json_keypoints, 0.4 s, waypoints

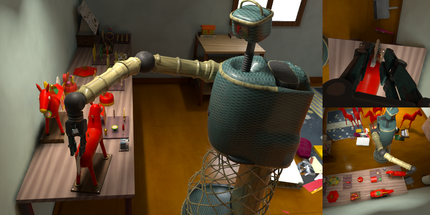R 808 364 282, 0 19 -98, 100 -2 0, 26. Base. Camera 408 1312 1153, 3 -84 -54, -100 -7 4
{"arm": {"points": [807.9, 341.7, 400.0, 785.3, 364.4, 282.1, 831.4, 363.6, 282.1]}, "base": [0.0, 0.0, 0.000]}

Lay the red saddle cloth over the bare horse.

{"arm": {"points": [787.0, 320.3, 453.6, 764.4, 343.1, 335.7, 810.6, 342.3, 335.7]}}
